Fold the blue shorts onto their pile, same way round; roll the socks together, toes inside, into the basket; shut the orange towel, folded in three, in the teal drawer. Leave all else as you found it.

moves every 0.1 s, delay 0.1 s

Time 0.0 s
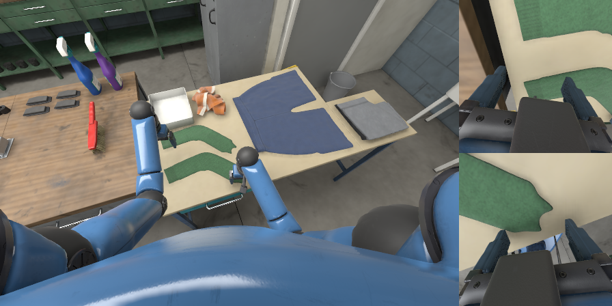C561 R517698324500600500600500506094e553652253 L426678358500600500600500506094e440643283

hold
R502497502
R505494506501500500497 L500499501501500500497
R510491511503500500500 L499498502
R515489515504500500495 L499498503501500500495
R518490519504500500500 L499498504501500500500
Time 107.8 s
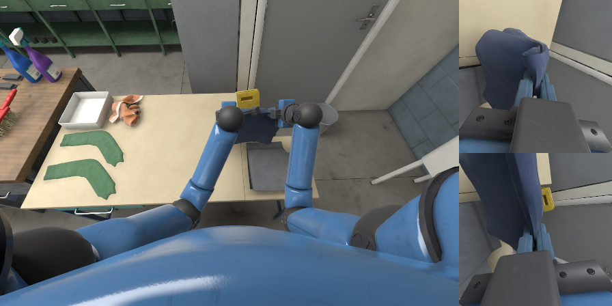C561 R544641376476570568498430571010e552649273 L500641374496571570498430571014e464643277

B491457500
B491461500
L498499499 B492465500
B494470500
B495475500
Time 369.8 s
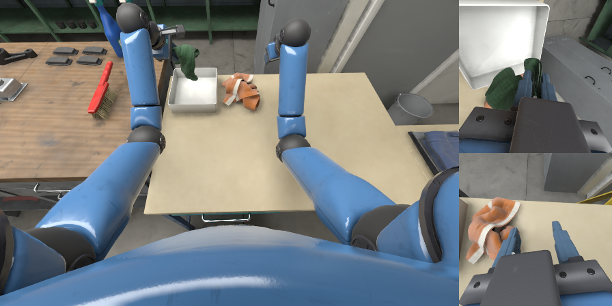C561 R546612420500574567597483519054e550620319 L453608418524579556505441581016e442610321

hold
L500501500
hold
R500501499
hold
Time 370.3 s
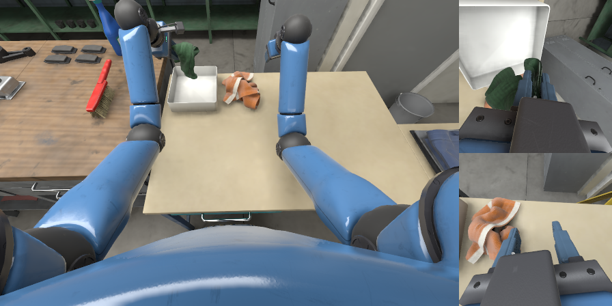C561 R546610420500574567597483519054e550619320 L453607418524579556505441581016e442609321

hold
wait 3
L500501501
L500504504
L500507506
L500510508501500500500
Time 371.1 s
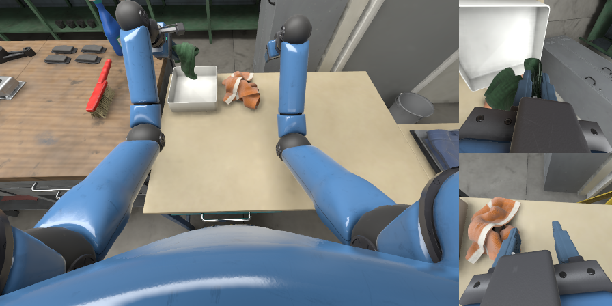C561 R546611420500574567597483519054e550619320 L453608419524579556505441581016e442609321

L500513510501499500500
L500514510501499500500
L501514509
L501515508501499500500
L500515507
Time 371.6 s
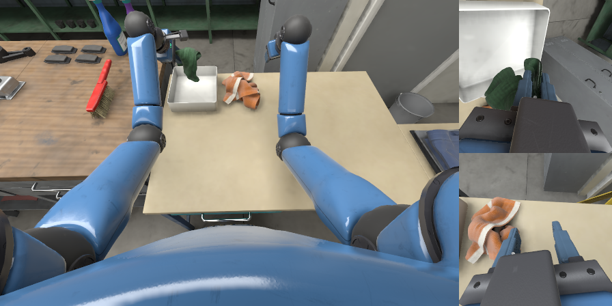C561 R546611420500574567597483519054e550619320 L453616424524578558504440580016e443610321

L500515505
L500515503
L500516501501499500500
L500517500500499500500
L501518500499499500500
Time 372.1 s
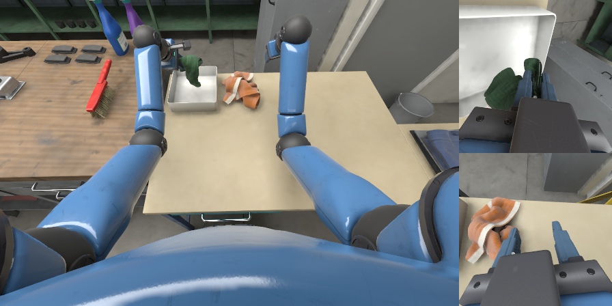C561 R546611420500574567597483519054e550619320 L453625426523577559503439579016e443612319

L501518500498499500500
L501518499498498501500
L500517499498498501500
L500516498497499501500
L500514495496499500500
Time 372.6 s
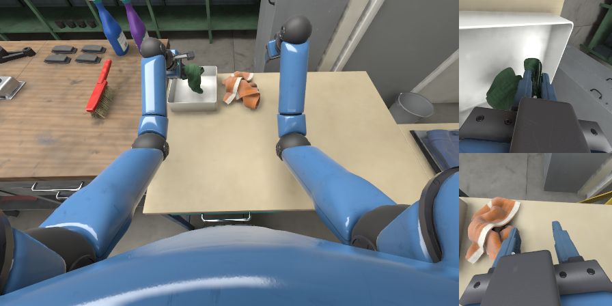C561 R546611420500574567597483519054e550619320 L453635426520580557502442581016e444615318

L501514490494499500500
L501514486492499500500
L501513485491499500500
L500511485492499500500
L500509486492499500500
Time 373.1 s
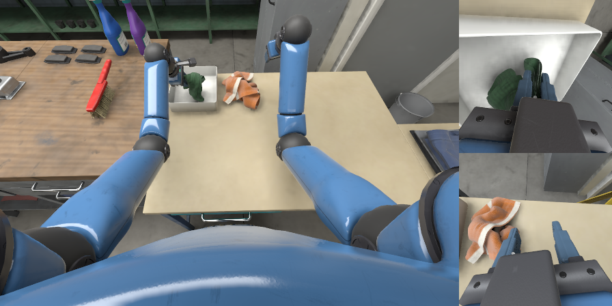C561 R546611420500574567597483519054e550619320 L454643420519586547501452588016e444616317

L500508487492500501500
L501507488492500501500
L501507488492500500500
L500506489492500500500
L500506490492500501500
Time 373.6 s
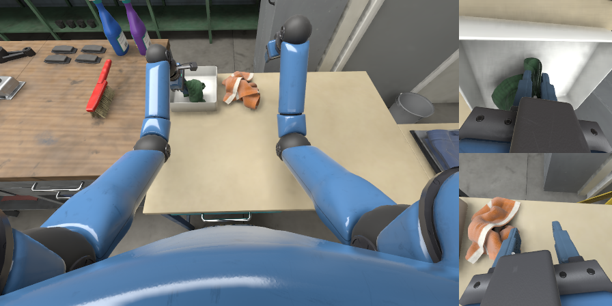C561 R546611420500574567597483519054e550619320 L454647413518592534501466594016e445616317

L500506491492499501500
L500505492492499501500
L500505493492500501500
L500505494492500501500
L500503495493500500500
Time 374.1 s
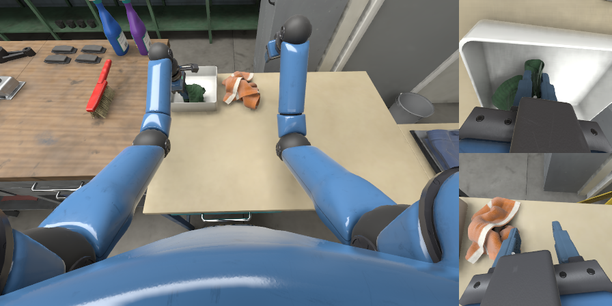C561 R546611420500574567597483519054e550619320 L454651409516597520501480598016e445613319

L500502496495500500500
L500502497
L501501499499500500500
hold
hold
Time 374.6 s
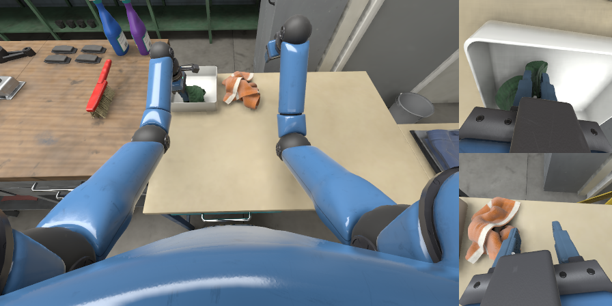C561 R546611420500574567597483519054e550619320 L454652408516598514501486599016e445610321

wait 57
L500500499499500500510
L500500499499500500506
L500500499498500500500
hold
L499500500499500500500
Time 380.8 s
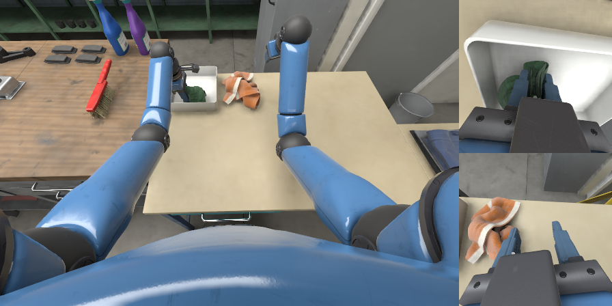C561 R546611420500574567597483519054e550619320 L454652408516598512501487599023e446609322

L499500500499500500506
L500500499499500500500
L500500499498500500510
hold
L500500500499500501504
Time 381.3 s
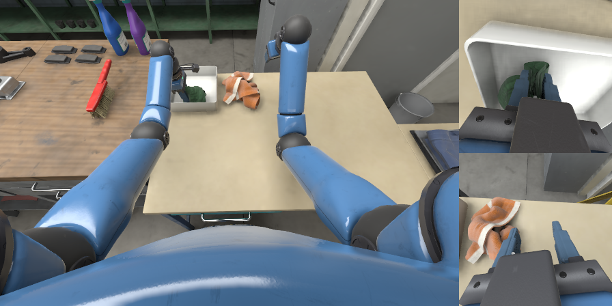C561 R546611420500574567597483519054e550619320 L454652407516598510501490600031e445607323

hold
L500500499499500500503
L500500499
L500500500498500500503
hold
